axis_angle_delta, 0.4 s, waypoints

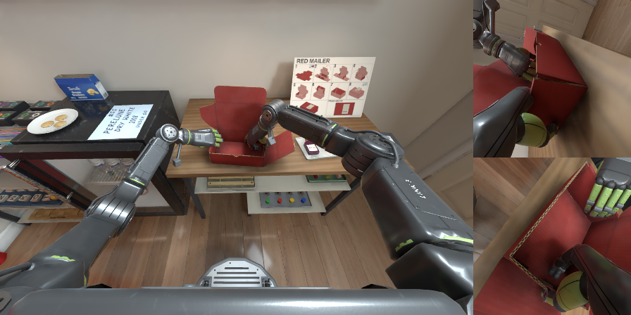R 598 -113 849, 18 -43 -89, 17 90 -40, 24, tips 16 31 124, 18 72 126, 4 70 126, -20 123 116, -29 65 109. L 620 112 844, 58 -17 -80, 7 98 -17, 6, tips 15 -47 121, 21 -66 125, 4 -71 124, -12 -71 122, -28 -74 110. Base. Head 0 50. Camera 92 0 1378, 64 0 -76, 0 -100 0

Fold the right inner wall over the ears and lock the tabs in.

right position: 0.1 -0.2 0.4; rotation: 1.00 0.09 0.04 5.7; gripper: 6.7; thumb: -0.1 -2.4 0.0; index: 0.4 1.9 -0.1; middle: 0.0 1.7 -0.1; ring: 1.1 -2.7 0.7; little: 0.1 2.4 0.0
left position: -0.1 0.3 -2.4; rotation: 0.77 -0.59 -0.22 1.6; gripper: 0.0; thumb: 0.2 -0.8 -0.3; index: 0.0 0.8 -0.2; middle: 0.0 0.0 0.0; ring: 0.0 0.3 -0.1; little: 0.1 0.2 0.0
base: 0.0 0.0 0.0
